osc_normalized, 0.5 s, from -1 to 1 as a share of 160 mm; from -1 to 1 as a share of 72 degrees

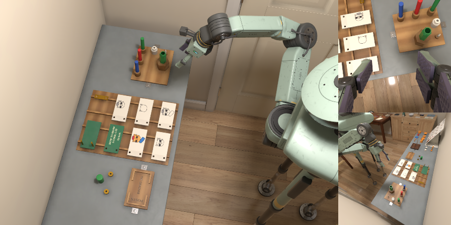R 664 -76 268, 44 10 -89, 14 -99 -4, 62. Base. Camera 313 731 1579, 20 -40 -90, -88 -47 2

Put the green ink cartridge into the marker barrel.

[0.608, -0.248, -0.259, -0.016, 0.015, -0.124, 0.46, 0.000, 0.000, 0.000]
